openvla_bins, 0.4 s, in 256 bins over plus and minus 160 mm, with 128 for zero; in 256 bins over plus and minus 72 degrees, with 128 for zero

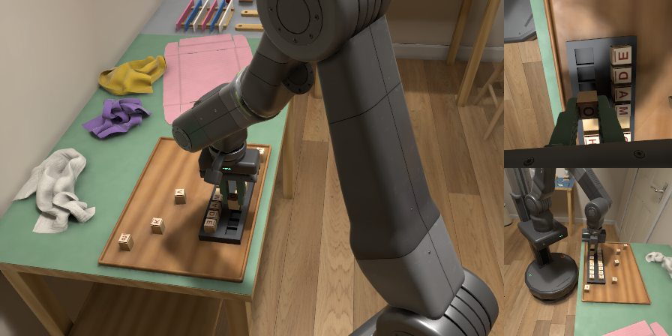R -38 61 921, 5 72 69, -98 -8 16, 21. Base. Camera 1552, -5 -72 -69

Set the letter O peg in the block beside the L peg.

129 143 143 128 128 128 0 128 128 128
